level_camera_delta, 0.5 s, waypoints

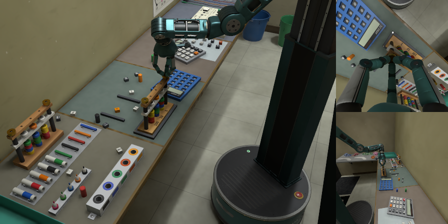R -8 816 1264, -1 100 -1, -31 -2 -95, 8, tips 0 -13 152, 10 6 152, -10 6 152. Base. Camera 1008, 0 63 77, 100 0 0

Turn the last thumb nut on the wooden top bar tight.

R500499500500535499502t500500500i502501502m499501502
